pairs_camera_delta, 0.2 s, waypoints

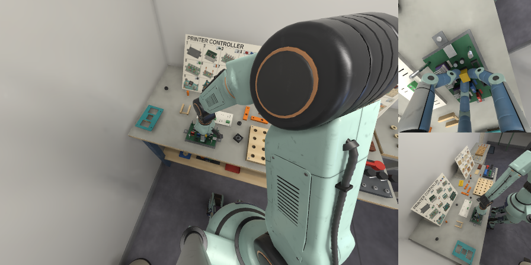R 28 12 703, 1 44 90, -96 24 -10, 13, tips 0 -17 146, 14 6 146, -9 6 144. Base. Camera 669, 0 -45 -89

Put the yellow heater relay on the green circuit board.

position x=+1 y=-1 z=-2 rotation rx=+0.0 ry=+0.1 rz=+0.2 grip=-13 thumb thumb_x=+0 thumb_y=+16 thumb_z=-8 index index_x=-22 index_y=-10 index_z=-13 middle middle_x=+16 middle_y=-10 middle_z=-11 | base forward=+0 left=+0 turn_left=+0.0
